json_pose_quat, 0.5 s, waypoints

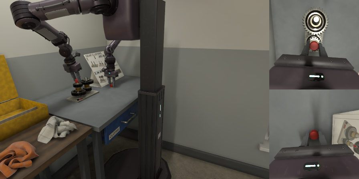R 332 -223 817, 0 0 -100, 100 0 0, 30. L 392 90 936, 0 -29 -96, -100 0 0, 30. Base. Camera -456 893 1237, 43 -84 -32, -89 -45 -1
{"right": {"position": [0.332, -0.223, 0.817], "rotation": [0.000, -0.708, -0.706, 0.001], "gripper": 0.030}, "left": {"position": [0.392, 0.090, 0.936], "rotation": [0.104, 0.701, -0.698, 0.105], "gripper": 0.030}, "base": [0.000, 0.000, 0.000]}

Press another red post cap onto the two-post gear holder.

{"right": {"position": [0.333, -0.223, 0.817], "rotation": [0.001, -0.708, -0.707, 0.002], "gripper": 0.000}, "left": {"position": [0.393, 0.091, 0.927], "rotation": [0.105, 0.700, -0.698, 0.104], "gripper": 0.000}}
